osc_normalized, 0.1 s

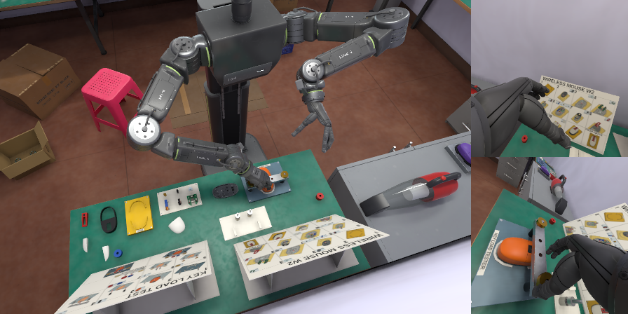R 454 -88 81, -1 0 -100, 59 81 0, 62, tips 11 -1 104, 20 73 106, 6 73 106, -8 34 55, -18 33 50. L 502 35 370, 42 -62 -66, -85 -53 -5, 81, tips 13 10 103, 18 -89 104, 3 -89 105, -11 -90 102, -24 -88 86. Base. Camera 823 -335 1028, -46 19 -87, 37 93 0

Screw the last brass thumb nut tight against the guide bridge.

[0.015, 0.030, -0.001, 0.000, 0.000, 0.000, -0.17, 0.003, 0.010, 0.001, 0.000, 0.000, 0.000, 0.000, 0.000, 0.000, 0.000, 0.000, 0.000, 0.000, 0.000, 0.000, 0.000, 0.000, 0.000, 0.000, 0.000, 0.000, -1.00, 0.000, 0.000, 0.000, 0.000, 0.000, 0.000, 0.000, 0.000, 0.000, 0.000, 0.000, 0.000, 0.000, 0.000, 0.000, 0.000, 0.000, 0.000]
